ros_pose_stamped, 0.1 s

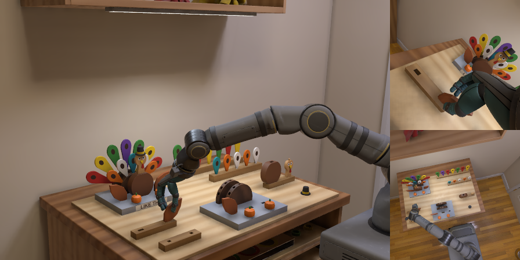R 525 411 949, -12 5 -99, 99 10 -12, 25, tips 13 21 104, 18 58 105, 4 58 105. Base. Camera -438 1145 1464, 74 -63 -23, -65 -76 2
pose: {position: {x: 0.5250, y: 0.4110, z: 0.9491}, orientation: {x: -0.671, y: -0.738, z: 0.023, w: 0.062}}
gripper: {position: 0.0248}
thumb: {thumb_x: 0.0130, thumb_y: 0.0206, thumb_z: 0.1044}
index: {index_x: 0.0181, index_y: 0.0578, index_z: 0.1052}
middle: {middle_x: 0.0036, middle_y: 0.0581, middle_z: 0.1051}
base: {forward: 0.0000, left: 0.0000, turn_left: 0.000}

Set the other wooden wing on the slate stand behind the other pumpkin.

pose: {position: {x: 0.5248, y: 0.4105, z: 0.9474}, orientation: {x: -0.671, y: -0.738, z: 0.023, w: 0.062}}
gripper: {position: 0.0246}
thumb: {thumb_x: 0.0131, thumb_y: 0.0199, thumb_z: 0.1040}
index: {index_x: 0.0178, index_y: 0.0583, index_z: 0.1051}
middle: {middle_x: 0.0036, middle_y: 0.0585, middle_z: 0.1043}
base: {forward: 0.0000, left: 0.0001, turn_left: 0.000}
